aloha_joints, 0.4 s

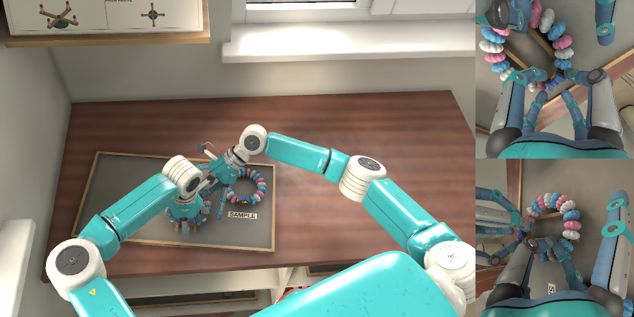R joints 69 21 -52 63 99 -65 125, 543 43 53, -7 73 -68, 7 -68 -73, 0, tips 0 -6 122, 86 0 116, 0 5 122, -86 0 117. L joints 85 39 -76 91 -91 86 -47, 486 110 59, 0 0 -100, -43 -90 0, 39, tips 0 27 123, 23 0 123, 0 -25 123, -23 0 123. Torso joints 369. Base. Camera -18 250 1080, 50 -28 -82, -43 -90 4
[1.492, 0.675, -1.321, 1.580, -1.588, 1.495, -0.816, 0.31, 0.000, 0.027, 0.123, 0.023, 0.000, 0.123, 0.000, -0.025, 0.123, -0.023, 0.000, 0.123, 1.203, 0.374, -0.906, 1.105, 1.733, -1.126, 2.179, 0.00, 0.000, -0.006, 0.122, 0.086, 0.000, 0.116, 0.000, 0.005, 0.122, -0.086, 0.000, 0.117, 0.369, 0.000, 0.000, 0.000]

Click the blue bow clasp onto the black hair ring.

[1.526, 0.687, -1.299, 1.581, -1.555, 1.529, -0.818, 0.28, 0.000, 0.024, 0.123, 0.024, 0.000, 0.123, 0.000, -0.024, 0.123, -0.024, 0.000, 0.123, 1.203, 0.372, -0.906, 1.099, 1.734, -1.127, 2.176, 0.00, 0.000, -0.003, 0.121, 0.086, 0.000, 0.116, 0.000, 0.002, 0.120, -0.090, 0.000, 0.113, 0.369, 0.000, 0.000, 0.000]
